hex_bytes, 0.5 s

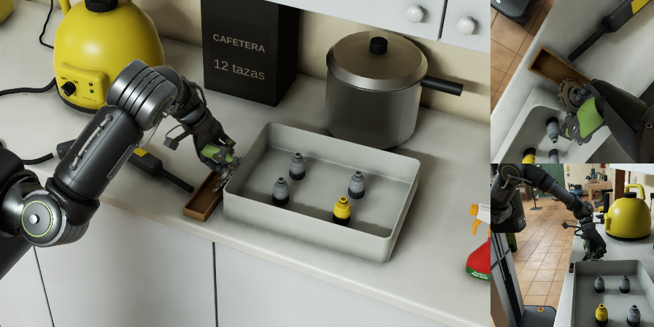R -28 1150 1308, 79 51 -33, -26 78 57, 22, tips 18 25 97, 20 76 97, 6 50 71, -12 46 63, -26 44 58. Camera 1222, 0 65 76, 100 0 0

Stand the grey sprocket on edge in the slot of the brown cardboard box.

7F380880B76B840785BBF800800800800800800800800800800800800800800800
